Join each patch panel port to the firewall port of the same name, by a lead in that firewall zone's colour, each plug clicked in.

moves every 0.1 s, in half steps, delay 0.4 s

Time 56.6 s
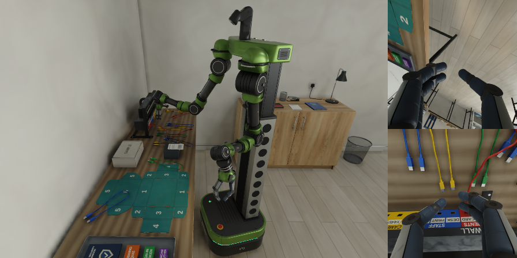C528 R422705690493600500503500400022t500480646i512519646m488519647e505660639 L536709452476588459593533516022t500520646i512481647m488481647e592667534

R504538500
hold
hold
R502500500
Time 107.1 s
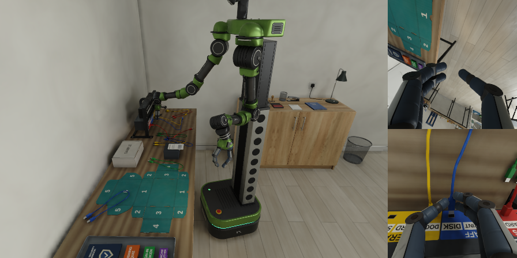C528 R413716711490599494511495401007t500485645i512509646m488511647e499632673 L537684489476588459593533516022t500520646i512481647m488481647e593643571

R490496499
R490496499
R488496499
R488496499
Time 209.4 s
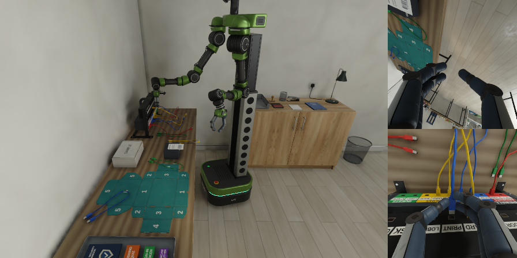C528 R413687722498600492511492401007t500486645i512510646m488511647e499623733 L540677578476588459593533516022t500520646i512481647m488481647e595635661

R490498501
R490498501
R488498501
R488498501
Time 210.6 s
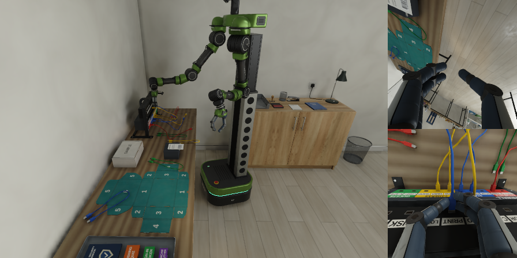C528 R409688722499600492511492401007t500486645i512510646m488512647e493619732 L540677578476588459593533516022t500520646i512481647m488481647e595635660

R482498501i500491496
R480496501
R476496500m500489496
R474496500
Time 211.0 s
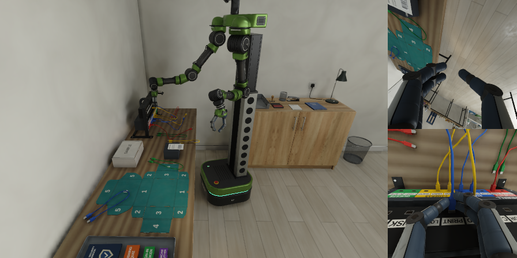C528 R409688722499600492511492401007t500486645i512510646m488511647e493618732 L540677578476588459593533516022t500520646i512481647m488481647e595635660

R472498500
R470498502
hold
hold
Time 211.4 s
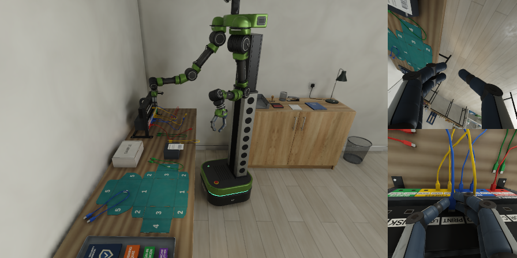C528 R408688722499600492511492401007t500487645i512510646m488511646e492618732 L540677578476588459593533516022t500520646i512481647m488481647e595635660

hold
hold
R490500499
R500500500
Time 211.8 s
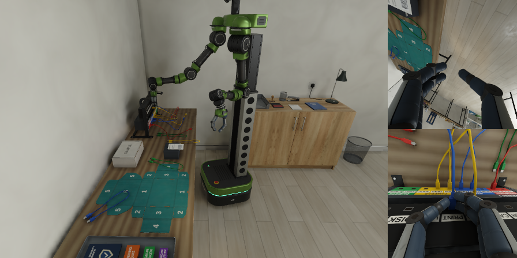C528 R407687722499600492511492401007t500487644i512511646m488512647e491616731 L540677578476588459593533516022t500520646i512481647m488481647e595635660

R502500500t500507497i500495498m500493497
Rt500499500i500502500m500501499
Rt500493501i500508501m500507500
Rt500493501i500508501m500507500
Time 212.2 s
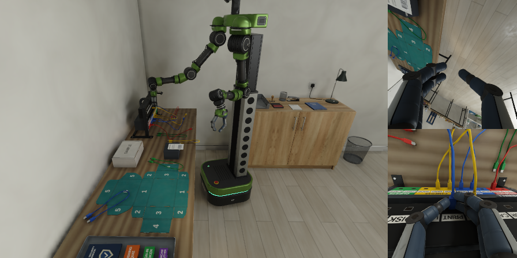C528 R407687722499600492511492401007t500487644i512511646m488512647e491616731 L541677578476588459593533516022t500520646i512481647m488481647e595635660

Rt500494501i500507501m500507500
Rt500497500i500503500m500506500
Rt500499500
hold
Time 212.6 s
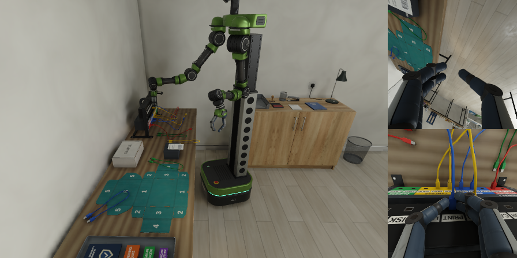C528 R407687722498600492511492401012t500485645i512514646m488514646e493618732 L540677578476588459593533516022t500520646i512481647m488481647e595635660

hold
Ri500499500m500499500
R502498500m500498500
hold
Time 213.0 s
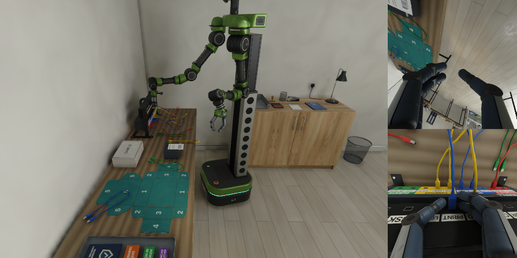C528 R407687722497600492511492401024t500479645i512520647m488521646e493618732 L540677578476588459593533516022t500520646i512481647m488481647e595635661

Rm500498500
hold
R506486502
R514466503
R532442504500494500500
R556424504498486500500
R570406500496476500500
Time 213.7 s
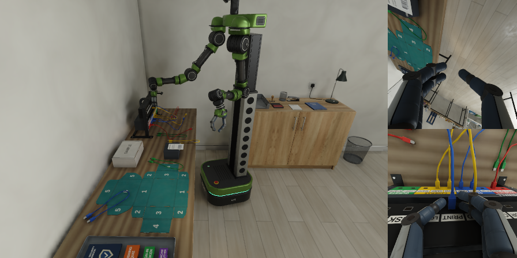C528 R407687722497600492511492401023t500479645i512519647m488519646e493618732 L540677578476588459593533516022t500520646i512481647m488481647e595635661

R570388494496468500500
R555372487496464502500
R531360482496462502500
R499360482498460502500
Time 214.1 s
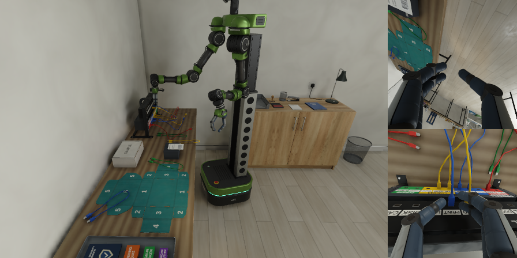C528 R412679722497600491515492401023t500479645i512519647m488519646e498622733 L540677578476588459593533516022t500520646i512481647m488481647e595635661

R465366482500456502500
R429386485502454504500
R396416491504456506500
R372446496504458506500
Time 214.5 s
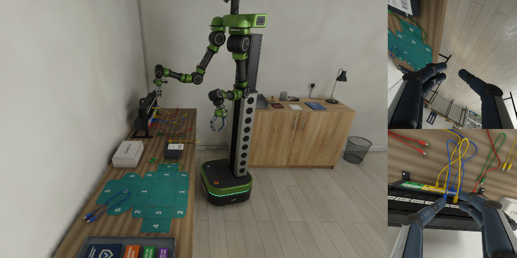C528 R420659720498599488534490406023t500479645i512519647m488519646e506627734 L540677578476588459593533516022t500520646i512481647m488481647e595635661

R360466501506462506500
R360476501505464508500
R368482502505468508500
R384486501505472508500
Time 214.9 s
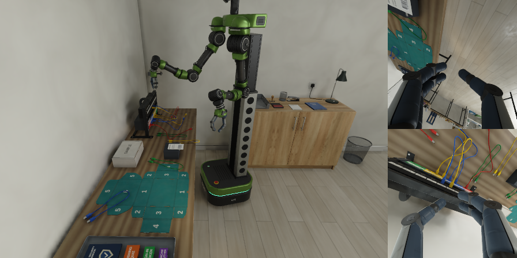C528 R408642718499599489556492417023t500479645i512519647m488519646e496621732 L540677578476588459593533516022t500520646i512481647m488481647e595635661

R400488502505476508500
R428492501506482506500
R458494501
hold
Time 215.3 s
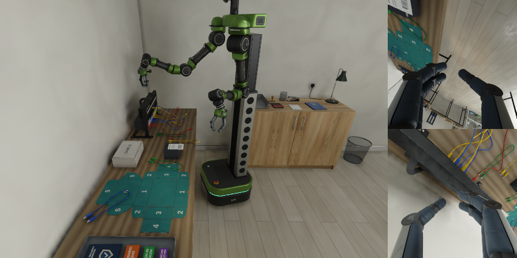C528 R386638718498600492571496430023t500479645i512519647m488519646e481607730 L540677578476588459593533516022t500520646i512481647m488481647e595635661

R496498500
hold
hold
hold
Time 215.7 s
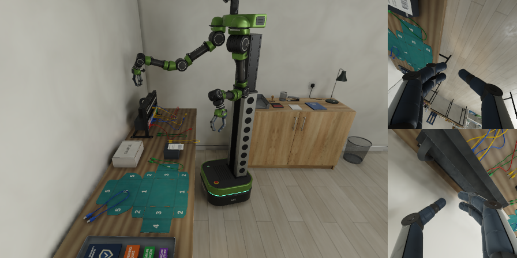C528 R374637718496600495578499437023t500479645i512519647m488519646e473596729 L540677578476588459593533516022t500520646i512481647m488481647e595635661

B501502500
B502506500
B503511500
B504515500
B505519500
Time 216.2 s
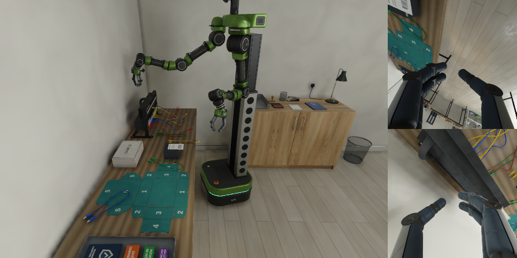C528 R373637718496600495578500437023t500479645i512519647m488519646e473595729 L540677578476588459593533516022t500520646i512481647m488481647e595635661

B506523500
B507527500
B508532500
B509536501
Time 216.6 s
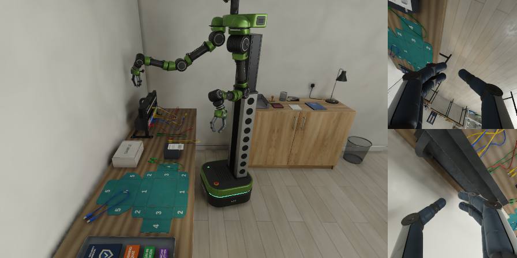C528 R373637714496600494578500437023t500479645i512519647m488519646e472595725 L539677574476588458593533516022t500520646i512481647m488481647e595635657

B510539501
B512542500
B513546500
B513550500
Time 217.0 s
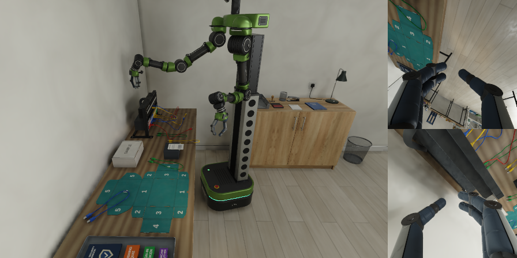C528 R373637701496600494578500437023t500479645i512519647m488519646e472595714 L539677561476588458593533516022t500520646i512481647m488481647e595635645

B514553501
B515556501
B516559501
B516562500
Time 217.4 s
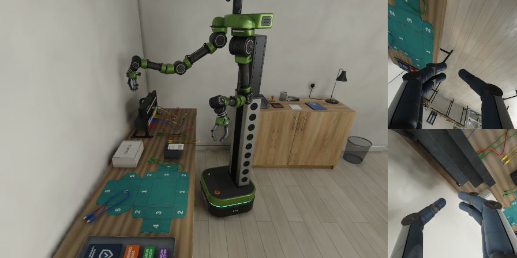C528 R373637682496600494578500437023t500479645i512519647m488519646e472595696 L539677542476588459593533517022t500520646i512481647m488481647e595635627

B517564500
B517566500
B518567501
B519569501
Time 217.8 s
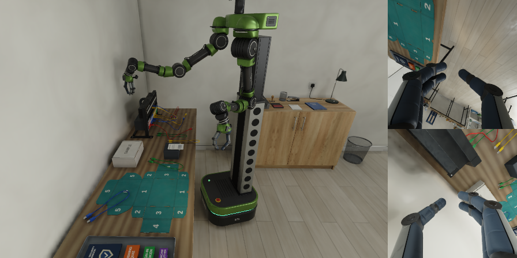C528 R372637657496600495578500437023t500479645i512519647m488519646e471595671 L539677517476588458593533517022t500520646i512481647m488481647e594635603

B519571501
B519573500
B519573500
B520574500
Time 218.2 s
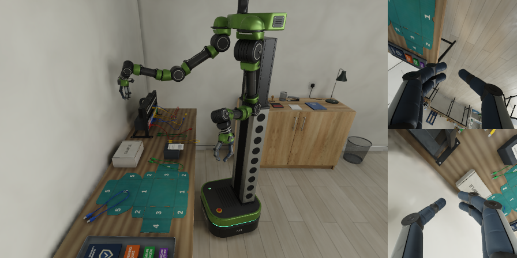C528 R372637627496600495578500437023t500479645i512519647m488519646e471595643 L539677488476588459593533517022t500520646i512481647m488481647e594635575

B520574501
B520575501
B520574501
B520574500
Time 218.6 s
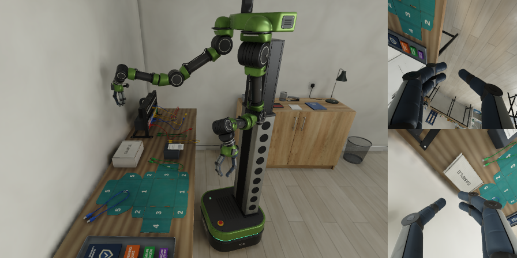C528 R371637596496600495578500437023t500479645i512519647m488519646e470595612 L538677457476588459593533517022t500520646i512481647m488481647e593635544

B520574500
B519573501
B519572501
B518570501
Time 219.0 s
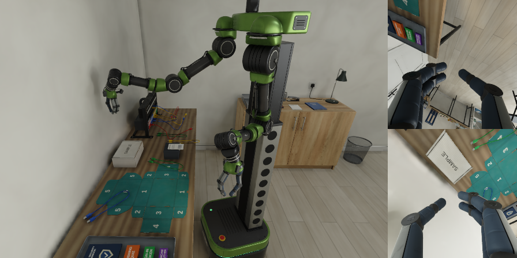C528 R371637563496600495578500438023t500479645i512519647m488519646e470595579 L538677424476588459593533517022t500520646i512481647m488481647e593635511

B518569500
B518567500
B518565500
B517562501
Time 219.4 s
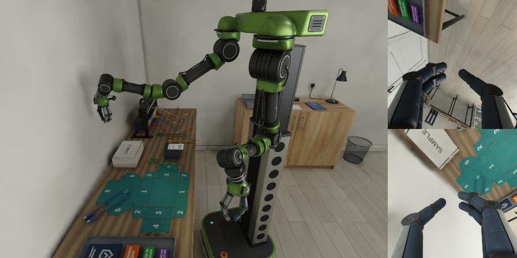C528 R370637531496600495578500438023t500479645i512519647m488519646e469596547 L538677392476588459593533517022t500520646i512481647m488481647e593635480

B516560501
B515557500
B514554500
R504498504 B514551501
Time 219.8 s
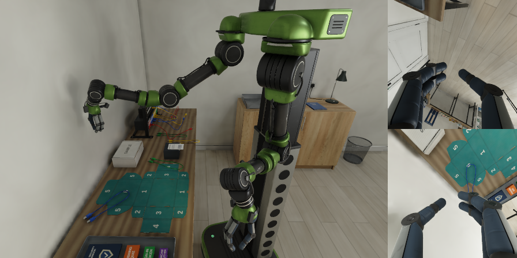C528 R370637502496600495578500438023t500479645i512519647m488519646e469596518 L538677364476588459593533517022t500520646i512481647m488481647e592635450

B513548501
B512545500
B511541500
B510537500
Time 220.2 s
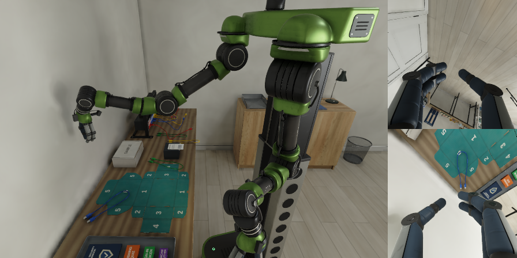C528 R370637477496600495578500438023t500479645i512519647m488519646e469596493 L538677339476588459593533518022t500520646i512481647m488481647e592635425

B509533500
B507530500
B506526500
B506521500
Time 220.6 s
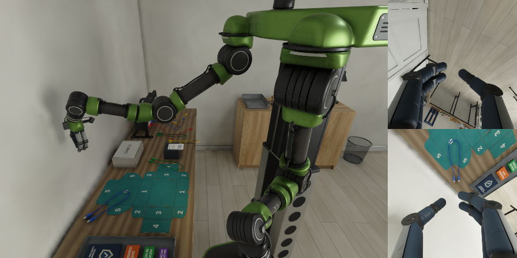C528 R369637458496600495578500438023t500479645i512519647m488519646e468596473 L537677320476588459593533518022t500520646i512481647m488481647e592635406

B505516501
B503512501
B502508500
hold
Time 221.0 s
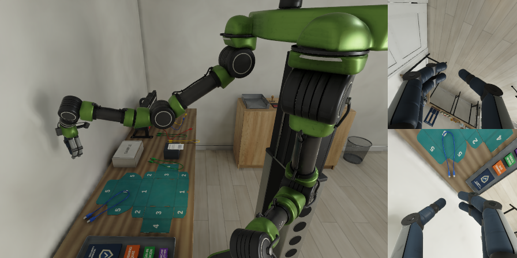C528 R370637445496600495578500438023t500479645i512519647m488519646e469596459 L538677308476588459593533518022t500520646i512481647m488481647e592635392

hold
hold
hold
R502504500e498502500 L502506500e498508496
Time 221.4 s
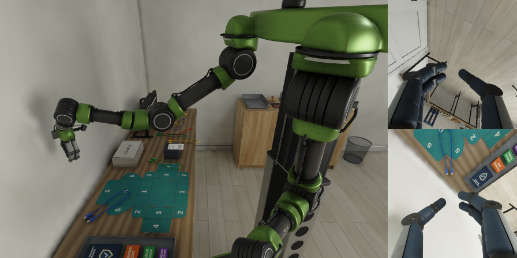C528 R369637440496600495578500438023t500479645i512519647m488519646e468596454 L537677303477588459593533518022t500520646i512481647m488481647e592635387

R502514498e498512500 L502516498e498518496
R502526498e498524500 L502528498e498530498
R502538500e498536500 L502538500e498540498
R502548502e498546500 L502548502e498548498
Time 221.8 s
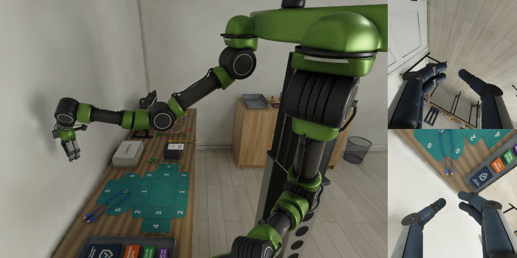C528 R369637441496600495578500438023t500479645i512519647m488519646e468596453 L537677304477588458593533518022t500520646i512481647m488481647e592635387

R504558502e500552500 L502560502e500554498
R504566502e500556500 L502566502e500556498
R504562500e500554500 L502564500e500556498
R502558500e498552500 L502558500e498556498
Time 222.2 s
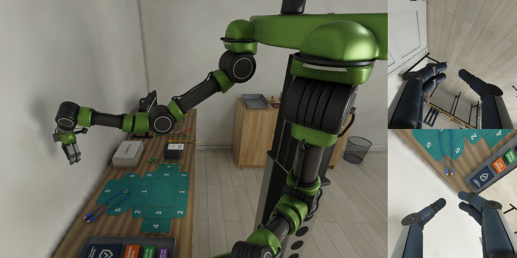C528 R369641441496600495578500438023t500479645i512519647m488519646e468599453 L537682303477588458593533518022t500520646i512481647m488481647e592639387

R502552500e498552500 L502556500e498556498
R502554500e498552500 L502556500e498558498
R502554500e498554500 L502556500e498558498
R502554500e498554500 L502554500e498558498
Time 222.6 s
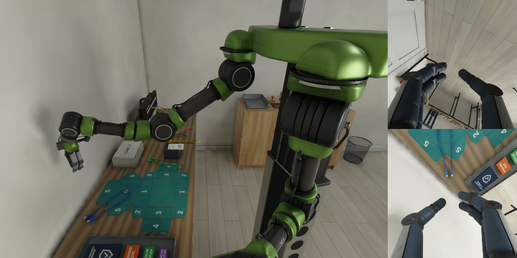C528 R369652441496600495578500438023t500479645i512519647m488519646e469608454 L537692303477588458593533518022t500520646i512481647m488481647e592647387

R502554500e498554500 L502556500e498558498
R502552500e498554500 L502554500e498558498
R502556500e498554500 L502556500e498558498
R502554502e498554500 L502554500e498558498
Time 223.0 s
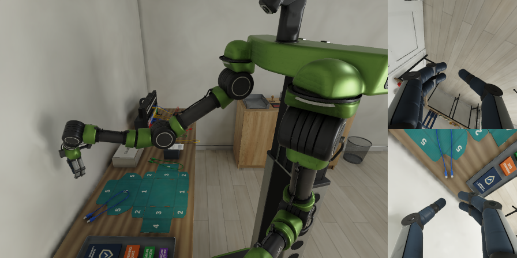C528 R369661441496600495578500438023t500479645i512519647m488519646e468617454 L537701303477588458593533518022t500520646i512481647m488481647e592656387

R504556502e498554500 L502556500e498558498
R504554502e498554500 L502556500e498558498
R504556500e498554500 L502556500e498558498
R502556500e498554500 L502558500e498558498
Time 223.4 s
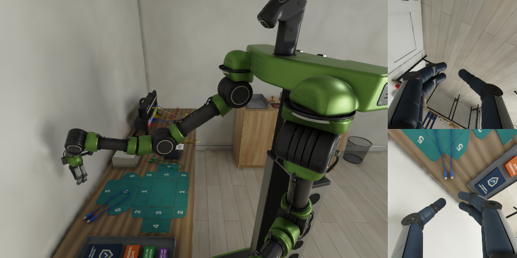C528 R369670441496600495578500438023t500479645i512519647m488519646e468626453 L537710303477588458593533518022t500520646i512481647m488481647e592665387

R502556500e498554500 L502558500e500558498
R502554500e498554500 L502556500e500558498
R502552500e498554500 L502554502e498558498
R502554500e498554500 L502554502e498558498
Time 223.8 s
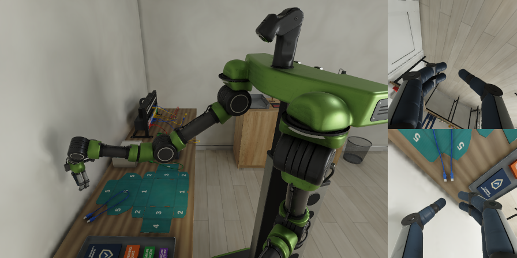C528 R369679441496600495578500438023t500479645i512519647m488519646e468635454 L537719303477588458593533518022t500520646i512481647m488481647e592674387

R502556500e498554500 L502558502e500558498
R502556500e498554500 L502558500e498558498
R502556500e498554500 L502558500e498558498
R502554500e498554500 L502554500e498558498
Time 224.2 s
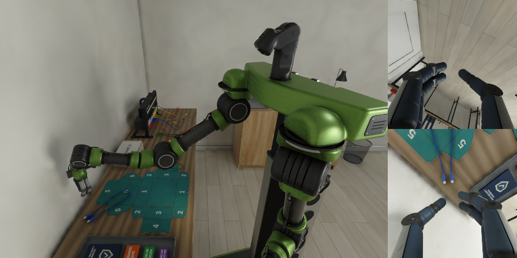C528 R369688441496600495578500438023t500479645i512519647m488519646e468644454 L537728303477588458593533518022t500520646i512481647m488481647e592683387

R502548502e498554500 L500548500e498558496
R504538502e498550500 L500540500e496556496
R502526502e498536500 L500528500e498542496
R502516500 L502516500
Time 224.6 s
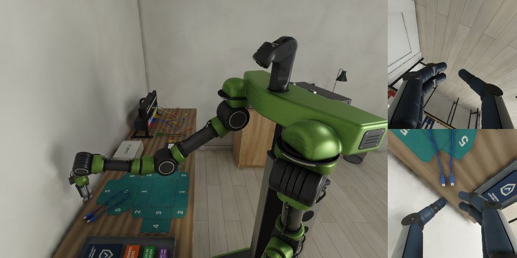C528 R369697441496600495578500438023t500479645i512519647m488519646e468653453 L537737303477588458593533518022t500520646i512481647m488481647e592693387

hold
R504502500
hold
hold
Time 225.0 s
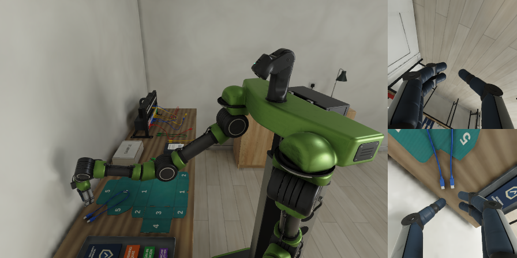C528 R369703441496600495578500438023t500479645i512519647m488519646e468662453 L537744303477588458593533518022t500520646i512481647m488481647e592701386

hold
R502522500
R502544502
R502568502
R502576502500502502500
R502572502
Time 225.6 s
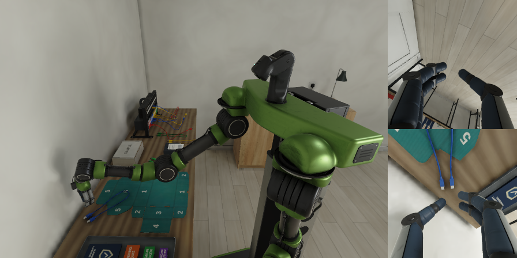C528 R369704441496600495578500438023t500479645i512519647m488519646e468663453 L537744303477588458593533518022t500520646i512481647m488481647e592702386

R502560502
R502540500
hold
hold
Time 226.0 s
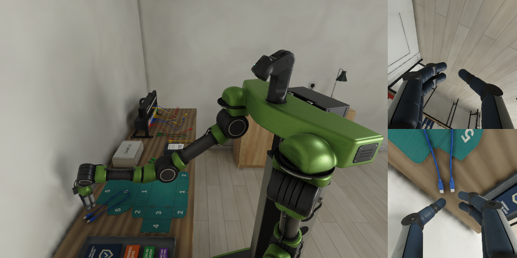C528 R369712441496600495578500438023t500479645i512519647m488519646e469664454 L537744303477588458593533518022t500520646i512481647m488481647e592702386

hold
hold
hold
hold
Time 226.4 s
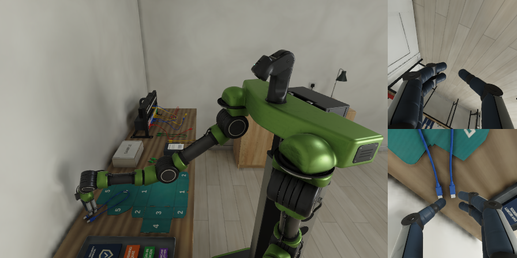C528 R369720441495600495578500437023t500479645i512519647m488519646e470665454 L537744303477588458593533518022t500520646i512481647m488481647e592702386

R506516506498500498500
R509534511496498496500
R511550513496498494500
R511556511496498496500
R508550507
R506542502
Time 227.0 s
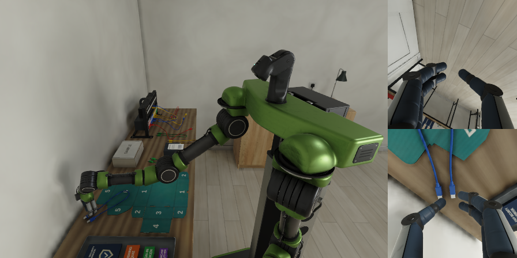C528 R369721441495600495578500437023t500479645i512519647m488519646e470665454 L537744303477588458593533518022t500520646i512481647m488481647e592702386

R504526500
hold
hold
hold
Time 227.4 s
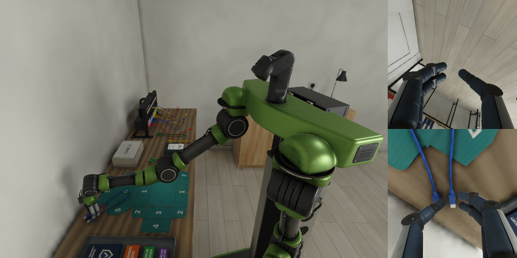C528 R371730443498600493579497438023t500479645i512519647m488519646e469665455 L537744303477588458593533518022t500520646i512481647m488481647e592702386

Rt500504500i500496500m500496500
Rt500505500i500495500
Rt500505500i500495500m500495500
Rt500505500i500495500m500495500
